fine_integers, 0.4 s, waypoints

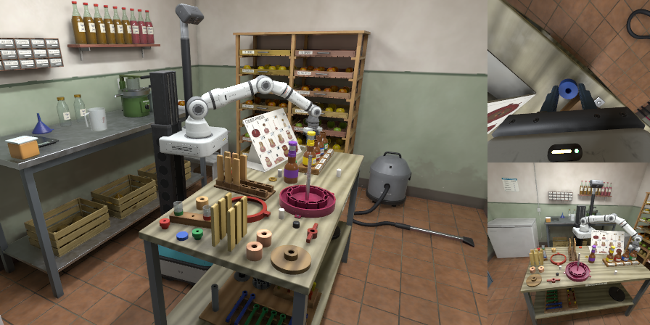R 660 389 32, -1 0 -100, 79 61 0, 38. Base. Camera 897 -1569 647, -31 88 -35, 94 34 0
66004,38914,3189,-13784,-28173,36,3810,0,0,0

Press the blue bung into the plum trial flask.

65816,38847,4189,-13912,-28123,103,2822,68,-1,11
